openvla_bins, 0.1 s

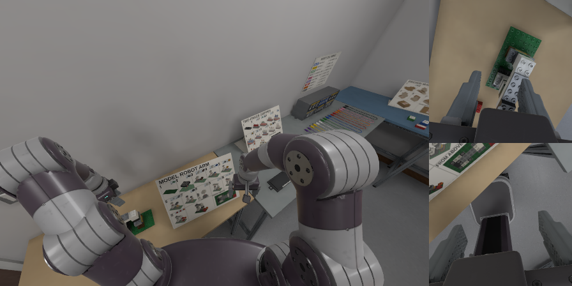R 123 225 637, 0 72 69, 100 -1 1, 94. L -445 257 664, 10 65 75, 68 51 -53, 49. Base. Camera 872, 0 -72 -69

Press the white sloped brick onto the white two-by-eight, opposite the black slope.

128 128 128 128 128 128 255 139 118 138 127 120 122 134 128 128 128
